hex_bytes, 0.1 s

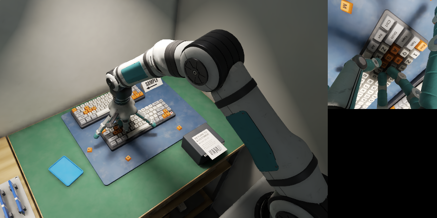R -111 836 632, 0 100 0, -28 0 96, 17, tips 0 -16 147, 111 -36 130, 10 13 147, -10 14 147, -111 -36 131. Base. Camera 895, 4 75 65, 100 -5 0

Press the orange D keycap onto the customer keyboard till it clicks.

800800800800800800F2B80081B8088008008008008008008107F8806800800800800800800
